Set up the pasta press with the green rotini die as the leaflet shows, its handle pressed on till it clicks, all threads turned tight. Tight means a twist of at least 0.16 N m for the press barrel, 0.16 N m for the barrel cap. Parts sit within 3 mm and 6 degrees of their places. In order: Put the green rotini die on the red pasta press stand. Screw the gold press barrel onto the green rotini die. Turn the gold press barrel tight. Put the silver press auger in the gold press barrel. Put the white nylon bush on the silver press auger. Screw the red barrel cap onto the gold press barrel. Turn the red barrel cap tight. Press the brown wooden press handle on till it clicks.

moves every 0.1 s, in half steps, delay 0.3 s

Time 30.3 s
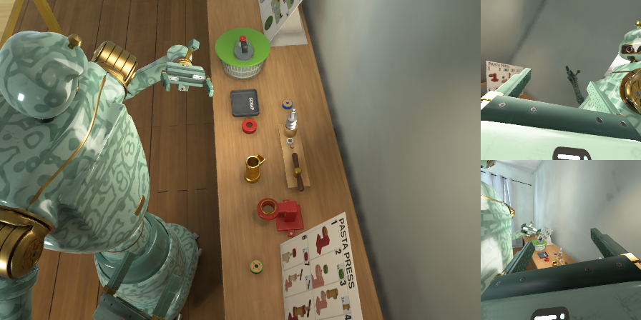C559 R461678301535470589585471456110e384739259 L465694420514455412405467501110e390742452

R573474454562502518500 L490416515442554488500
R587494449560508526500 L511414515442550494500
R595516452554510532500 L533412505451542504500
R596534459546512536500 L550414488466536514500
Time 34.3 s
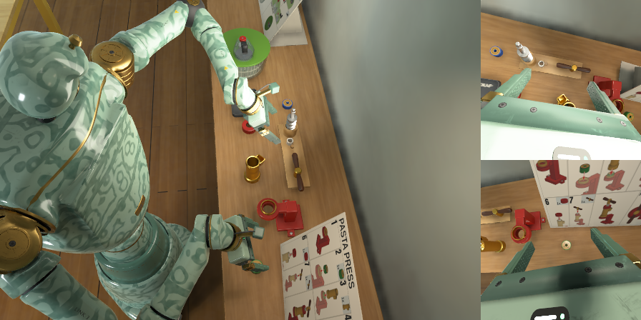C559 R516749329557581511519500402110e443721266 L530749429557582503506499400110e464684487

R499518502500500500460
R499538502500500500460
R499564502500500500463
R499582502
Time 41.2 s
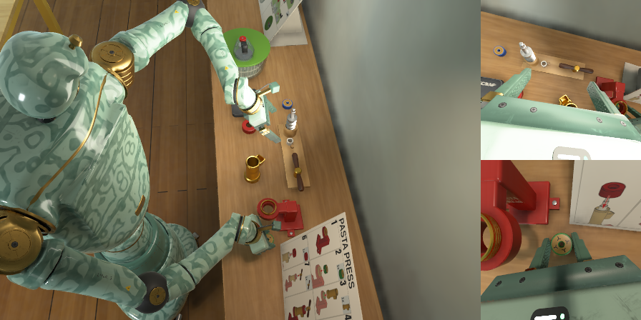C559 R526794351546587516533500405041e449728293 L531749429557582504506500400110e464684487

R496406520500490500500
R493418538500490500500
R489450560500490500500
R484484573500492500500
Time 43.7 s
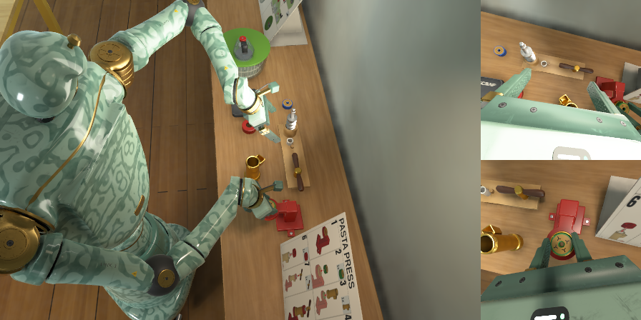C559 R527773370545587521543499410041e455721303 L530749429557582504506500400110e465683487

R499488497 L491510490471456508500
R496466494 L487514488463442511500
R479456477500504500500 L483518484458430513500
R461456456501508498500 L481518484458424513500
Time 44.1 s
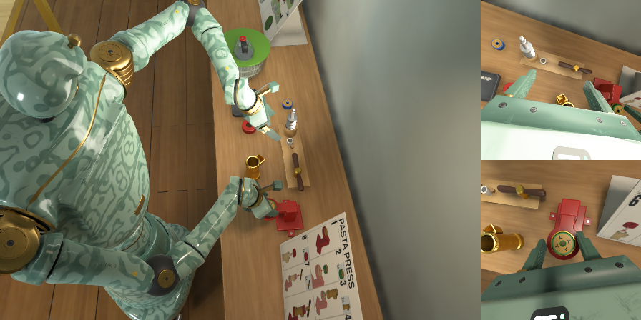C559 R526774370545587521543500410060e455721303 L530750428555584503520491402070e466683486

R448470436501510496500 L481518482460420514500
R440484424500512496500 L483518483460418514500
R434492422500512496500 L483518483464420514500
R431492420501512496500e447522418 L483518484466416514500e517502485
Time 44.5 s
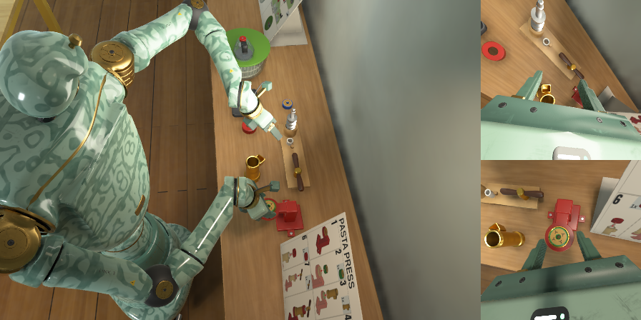C559 R521765364547586520540500408060e453722290 L526754425544590503567469433070e469685484

R431492419501512496500e441518422 L483518484468414515500
R433492419501512496500 L481518482471414514500
R437492425501512496500 L481518482474414516500
R444494436501510498500 L483516484477414514500
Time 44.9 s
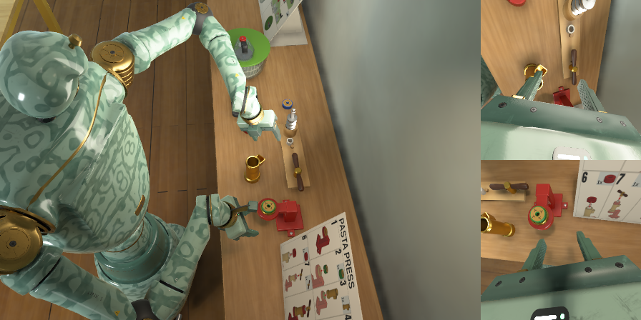C559 R507763347552584517532500405060e442727273 L523758421533594502594467494070e472687481

R456496450501508498500 L483518484481412516500
R471498465 L483518484483412517500
R486500481498502499500 L483516484485412516500
L483516483488414514500
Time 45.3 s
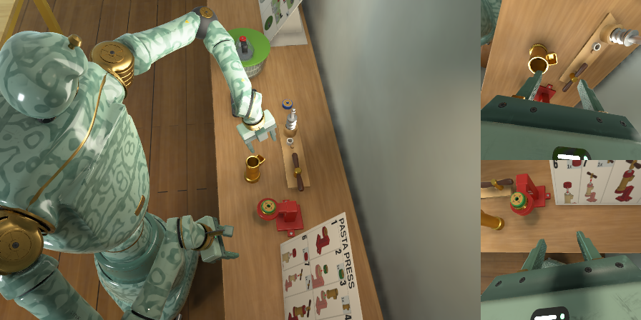C559 R494761332555582514525501403060e430726259 L519762418520598502580482558070e475689478

L484516485492418514500
L486514488495426513500e515498484
L487510488496442511500
L492506493497462507500
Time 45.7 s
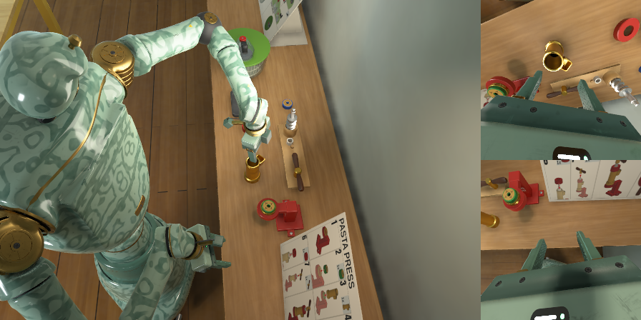C559 R492761329556582513523500403060e429726257 L516766414508600501529497596070e478690474

L494502498500482504500
hold
L500500500500500500500
hold
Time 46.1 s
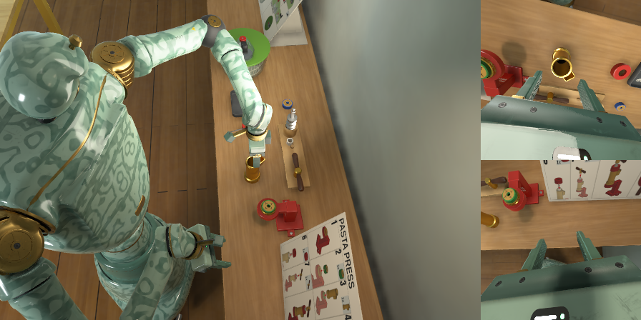C559 R492761329556582513523500403060e429726257 L514768412500600500491500600070e480690472

hold
L500498500
hold
hold
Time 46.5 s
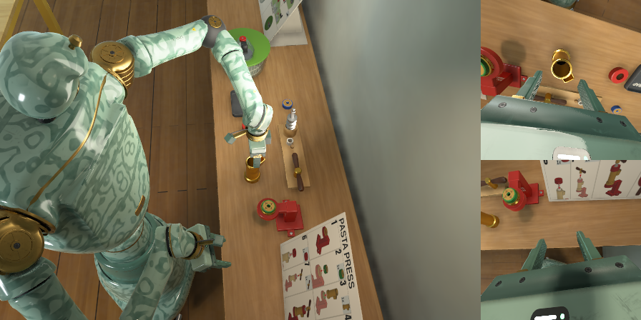C559 R492761329556582513523500403060e429726257 L514768412500600500491500600070e480690472

L496512499500506500500
L492524499500510500500
L490538498500512500500
L490544498500514500500
L494542500
L497534501
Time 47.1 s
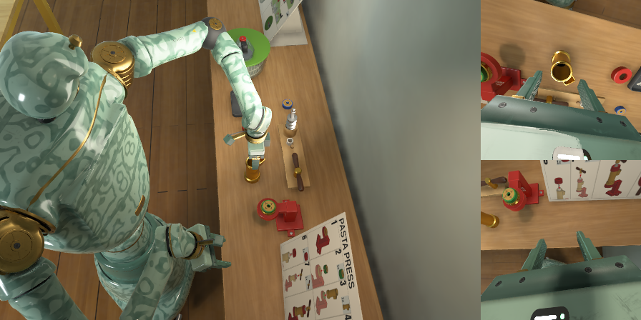C559 R492761329556582513523500403060e429726257 L512773412500600500497500600070e480693471

L500518500
L498506499
hold
hold
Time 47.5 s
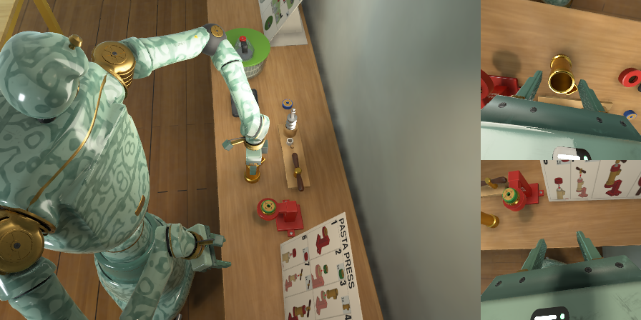C559 R492761329556582513523500403060e429726257 L512781412499600500501500600070e480696470

hold
L500498500501500498460
L500498500501500498460
L500500500500500500460
L500500500500500500490
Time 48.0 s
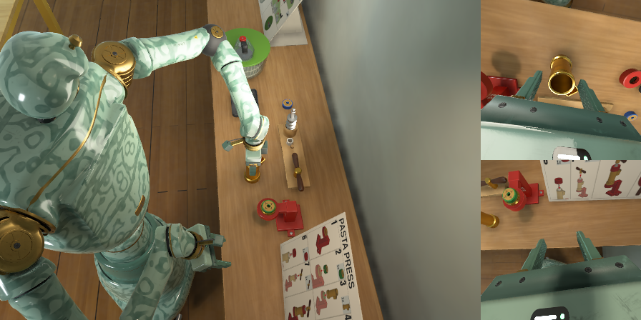C559 R492761329556582513523500403060e429726257 L512781412500600500500500600065e480696470

L500490500500500500490
L501474498500500500490
L504450491500504500500
L506430481500510500500
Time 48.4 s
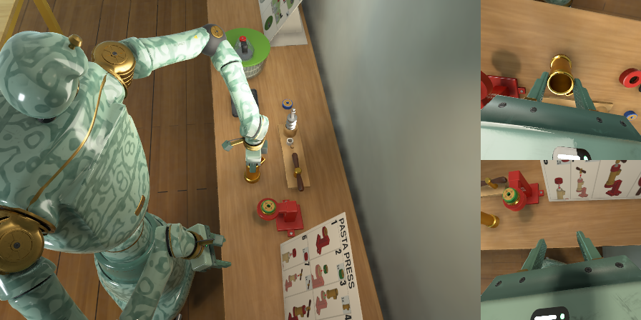C559 R492761329556582513523500403060e429726257 L512780412500600500500500600047e480696470

L513418467498518499500
L518418449498528499500
L524422441501534498500
L526424435501536498500
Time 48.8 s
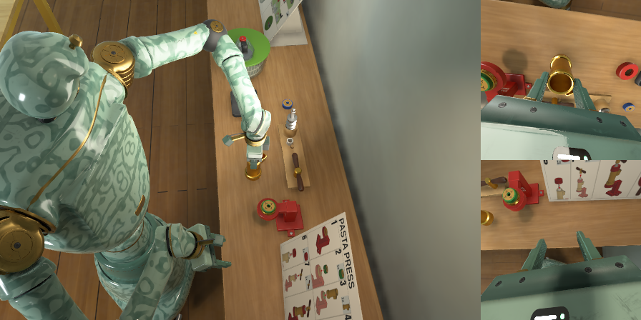C559 R492761329556582513523500403060e429726257 L513768408500600500508500600048e482691470

L525430432500536500500
L526436431498534499500
L528448425498534499500
L529466421500536500500
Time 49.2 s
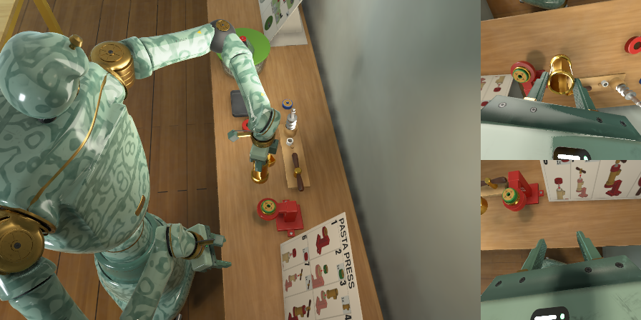C559 R492761329556582513523500403060e429726257 L519753395499600501533500594048e489685460

L530480419501534498500
L529492423499530497500
R497498501 L523502438498524499500
L516508459500516500500
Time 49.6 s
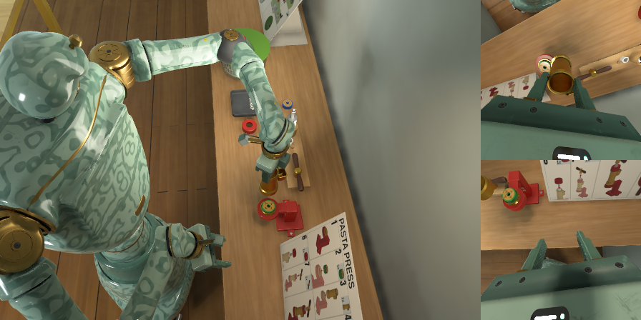C559 R492761329556582513523500403060e429726257 L525745379499600501556500583048e496683444

L508506480501510498500
L500502494
L498498499
hold
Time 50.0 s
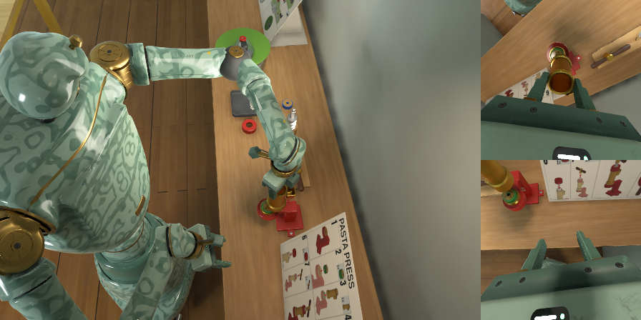C559 R492761329556582513523500403060e429726257 L529747369500600500567500574048e498685434

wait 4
L497494501
hold
hold
hold
L488498504
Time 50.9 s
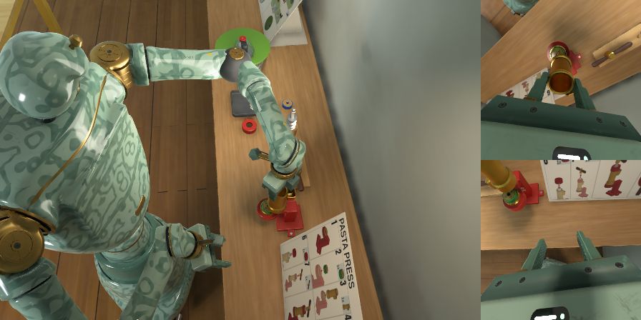C559 R492761329556582513523500403060e429726257 L529747369500600500567500574048e498686434

L476502506500502500500
L472504506
L473504502500502500500
L483508500
L494510500
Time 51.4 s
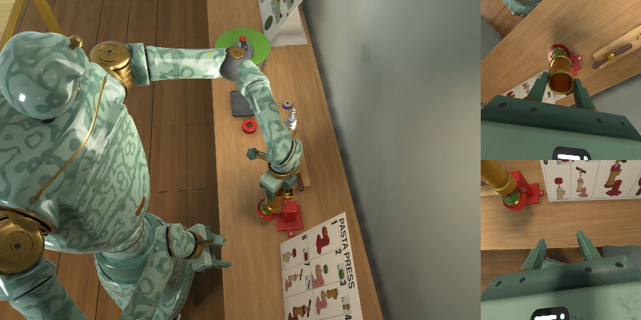C559 R492761329556582513523500403060e429726257 L526748369500600500568500573048e498686436

L499510502
L499512502
L498512499
L498508499
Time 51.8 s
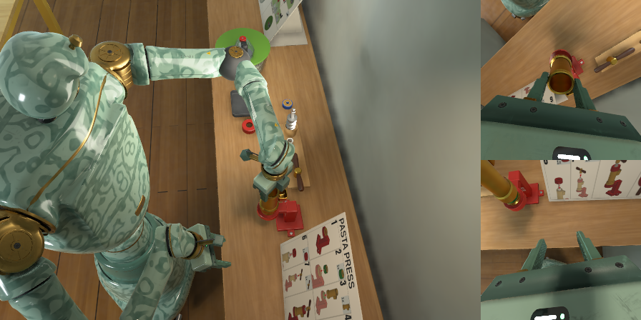C559 R492761329556582513523500403060e429726257 L524751369500600500568500573048e497688436

L500502500
hold
hold
L500498500501516498500
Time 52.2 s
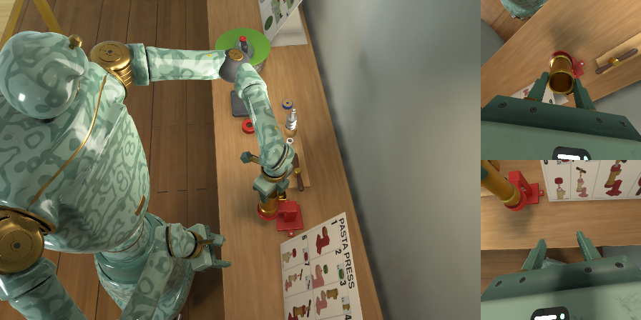C559 R492761329556582513523500403060e429726257 L523754370500600500568500573047e497689436

L497498501500536500500
L497496501500566500500
L497496501500590500500
L497496501500604500500
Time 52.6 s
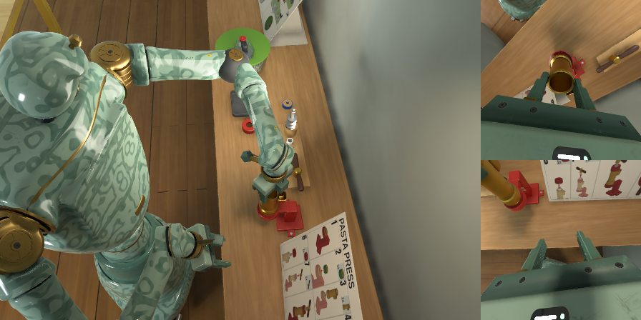C559 R492761329556582513523500403060e429726257 L523754370500600500577500564048e497690436

L497496501500606500500
L497496501500606500500
L497496501499606502500
L497496501501608503500
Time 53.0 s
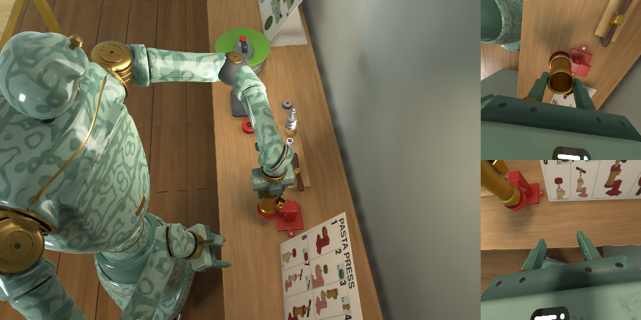C559 R492761329556582513523500403060e429726257 L523754370500600500600500496048e496693437

L497496501502608501500
L497496501502606501500
L497496501502606501500
L497496501501606503500
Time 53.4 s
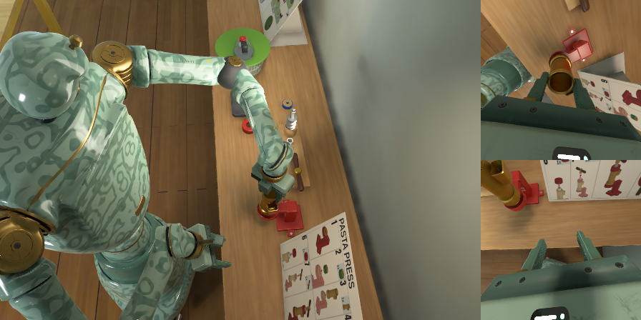C559 R492761329556582513523500403060e429726257 L523754370500600500566500425048e495697437

L497496501501606503500
L497496501502606501500
L497496501502608501500
L497496501502606501500
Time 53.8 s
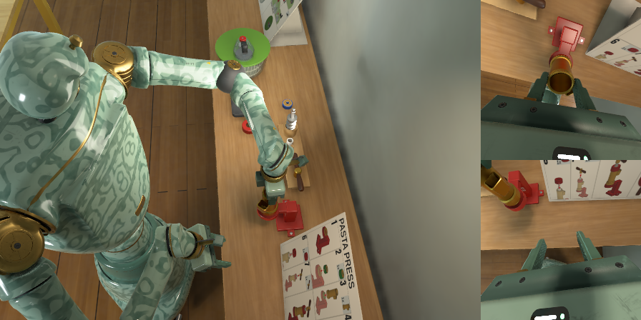C559 R492761329556582513523500403060e429726257 L523754370500600500494500400048e494701436

L497496501502604501500
L497496501502606501500
L497496501502604501500
L497496501500590500500
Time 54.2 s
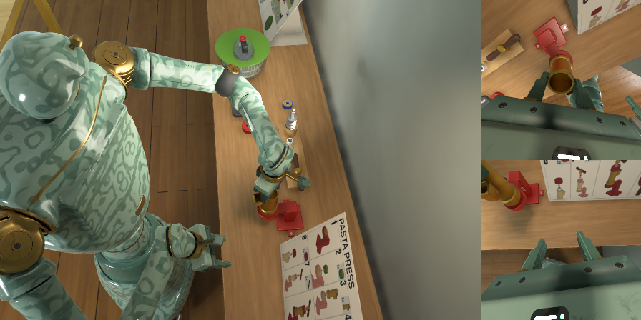C559 R492761329556582513523500403060e429726257 L523754370500600500424500435048e493704435

L497496501500572500500
L497496501500542500500
L497496501500516500500
hold
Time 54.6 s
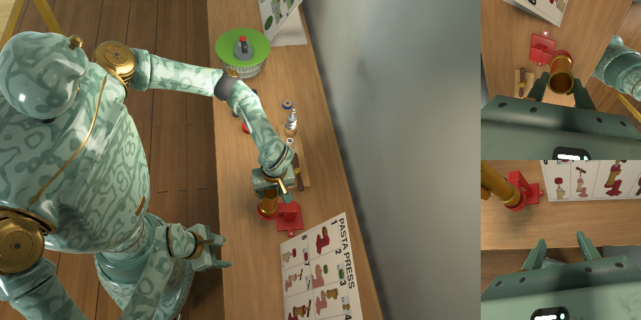C559 R492761329556582513523500403060e429726257 L523754370500600500400500496048e492707434

hold
L497500501500498500511
hold
hold
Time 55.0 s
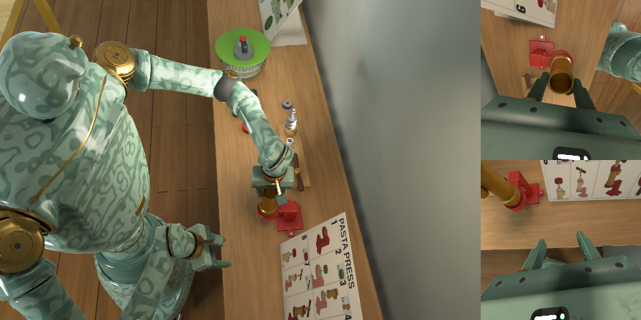C559 R492761329556582513523500403060e429726257 L523754370500600500400500504048e492708434

hold
L499500502500498500500
L499500502500484500500
L500500500500466500500
L500500500500436500500
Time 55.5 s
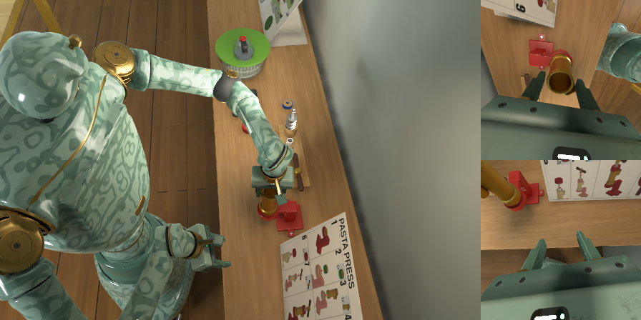C559 R492761329556582513523500403060e429726257 L523754370500600500400500503059e492708435

L498500499500408500500
L498500499500396500500
L498498499498396499500
L500498500500396500500
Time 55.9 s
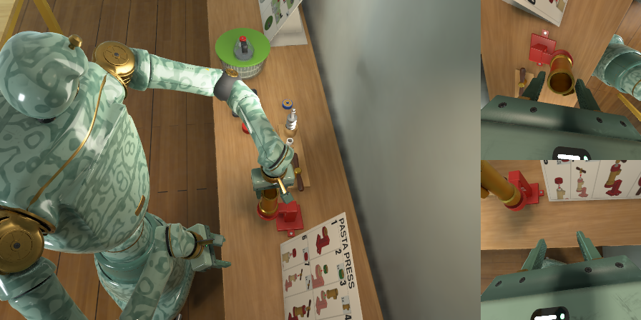C559 R492761329556582513523500403060e429726257 L523754370500600500405500468059e493705435

L500498500501394498500
L500500500501394498500e503490503
L499498502500396500500
L497498501500394500500
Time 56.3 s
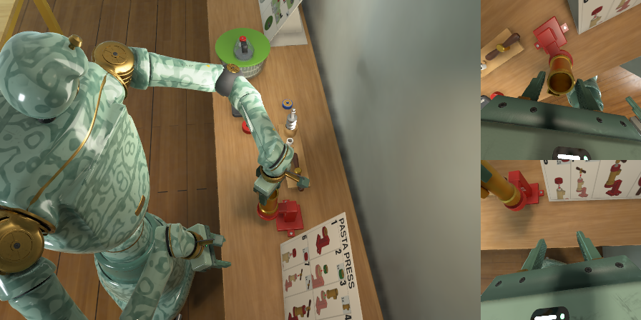C559 R492761329556582513523500403060e429726257 L523754370499600500456500410059e494702436

L500498500500394500500
L500498500500396500500
L498498499500396500500
L498498499500396500500
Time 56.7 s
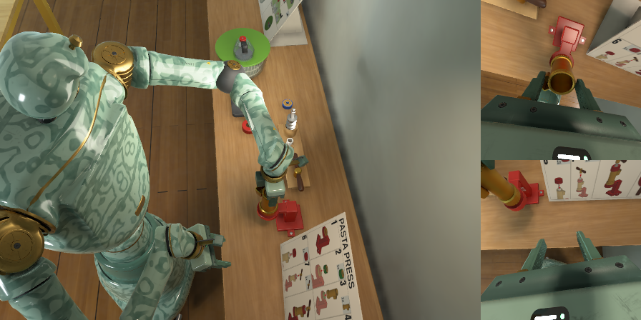C559 R492761329556582513523500403060e429726257 L523754370500600500533500406059e495699437

L500500500500396500500
L500500500500396500500
L500498500500394500500
L498498499501396498500
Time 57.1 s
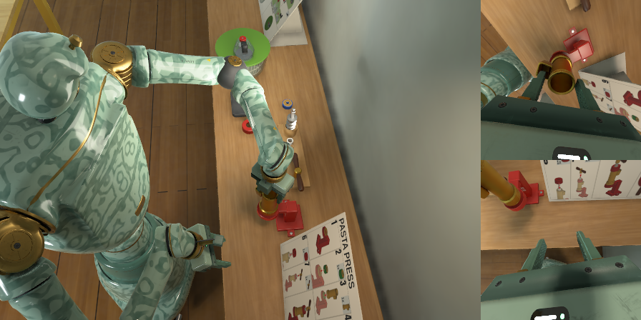C559 R492761329556582513523500403060e429726257 L523754370500600500590500456059e496695437

L498498499501396498500
L500498500500396500500
L499498502500396500500
L497500501498394499500
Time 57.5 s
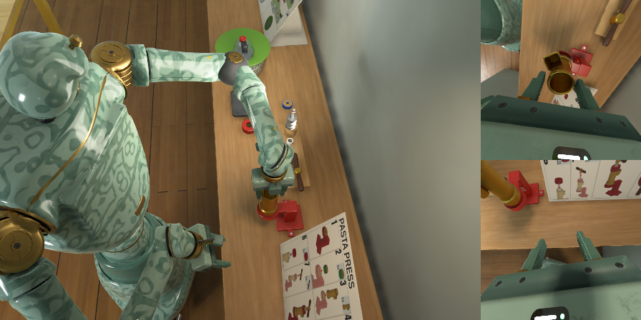C559 R492761329556582513523500403060e429726257 L523754370500600500594500533059e497691437

L498498499498394499500
L500498500500394500500
L500498500500398500500
L500500500500410500500
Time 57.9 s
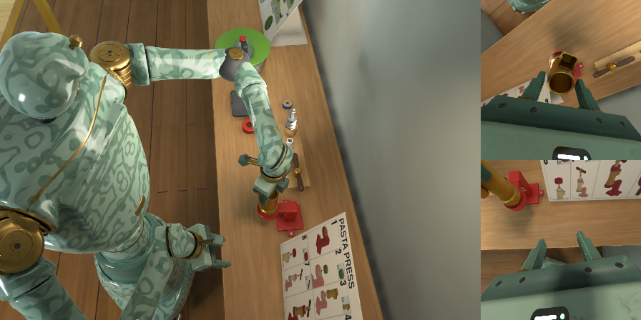C559 R492761329556582513523500403060e429726257 L523754370501600500543500590059e497687437

L500498500500428500500
L498498499500458500500
L498498499
hold
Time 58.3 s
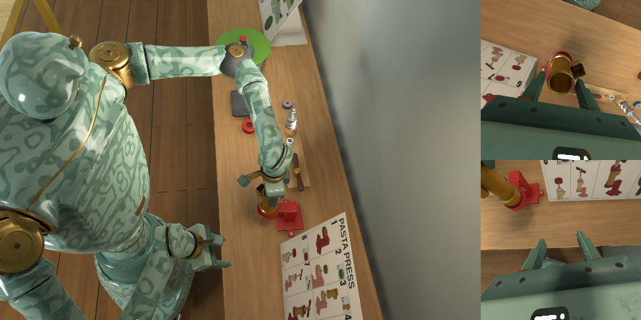C559 R492761329556582513523500403060e429726257 L523754370500600501474500597059e498683436

hold
L499500502500500500460
L499500502500500500460
L500500500500500500460
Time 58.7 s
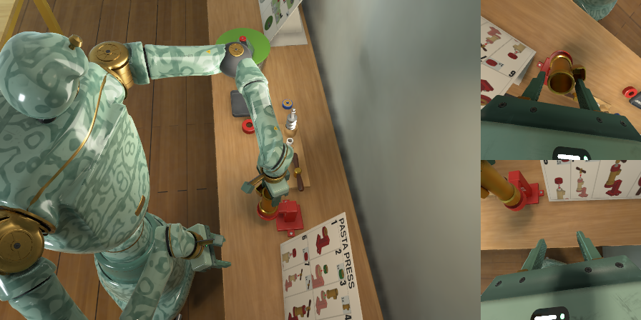C559 R492761329556582513523500403060e429726257 L523754370500600500463500593059e498683435

L498500499500500500490
L498500499500516500490
L498500499500544500490
L499500502500572500500
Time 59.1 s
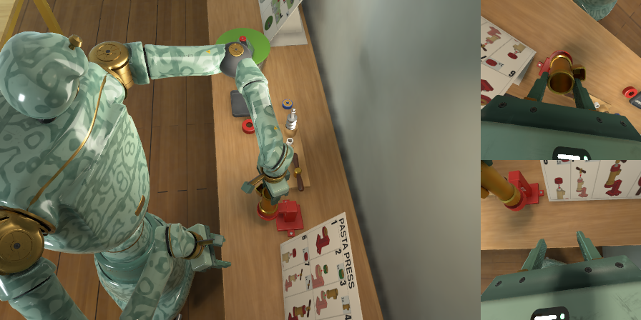C559 R492761329556582513523500403060e429726257 L523754370500600500462500593048e498683435

L499500502500590500500
L500498500500598500500
L498498499499600502500
L498498499499604502500
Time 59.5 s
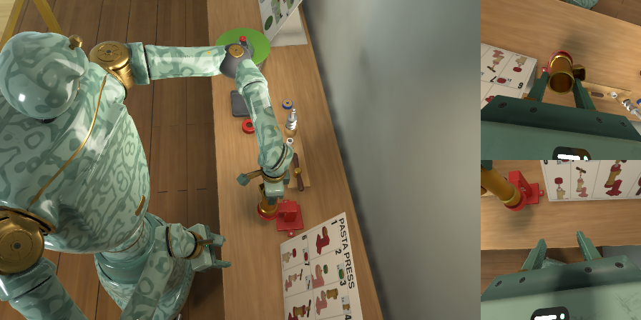C559 R492761329556582513523500403060e429726257 L523754370500600500510500600048e498685436

L498498499500602500500
L498498499500600500500
L497498501500602500500
L497498501500602500500
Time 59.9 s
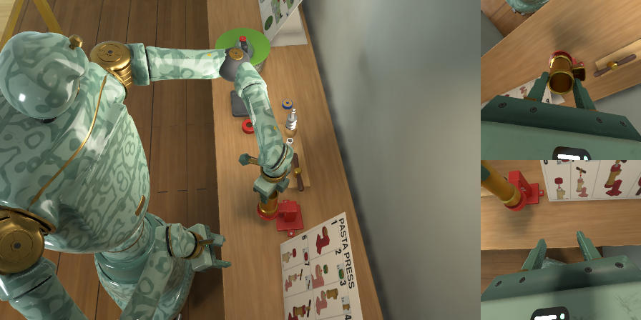C559 R492761329556582513523500403060e429726257 L523754370500600500576500565048e497689437

L497498501500602500500
L497498501500602500500
L497498501502602501500
L497498501502602501500
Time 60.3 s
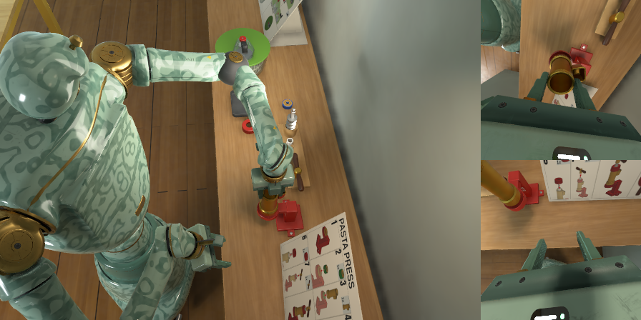C559 R492761329556582513523500403060e429726257 L523754370500600500600500494048e496693437

L497498501501602503500
L497498501501604503500
L497498501502602501500
L497498501502602501500e493522495
